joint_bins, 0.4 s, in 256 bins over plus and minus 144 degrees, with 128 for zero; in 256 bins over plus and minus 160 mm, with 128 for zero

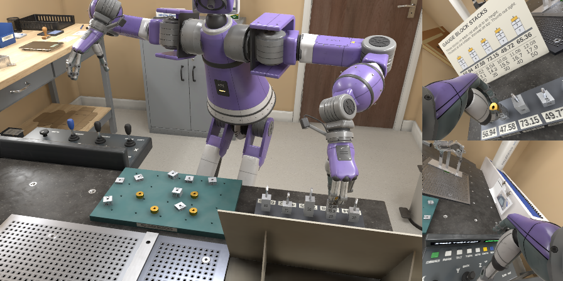R joints 125 96 -70 143 81 -92 61, 350 -332 273, 0 0 -100, 95 -30 0, 96, tips 15 -12 123, 21 106 124, 4 106 125, -13 107 122. L joints 108 104 -97 116 54 -53 57, 389 509 90, -1 1 -100, -86 -50 1, 13, tips 15 -32 124, 24 -60 126, 6 -61 125, -10 -42 57. Torso joints 439. Camera 1225 640 695, -76 -44 -48, -50 87 -1

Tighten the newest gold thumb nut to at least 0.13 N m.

128 128 128 128 128 128 128 255 128 128 128 128 128 128 128 128 128 128 128 128 121 129 133 118 163 140 74 0 128 128 128 128 128 128 128 128 128 128 127 128 127
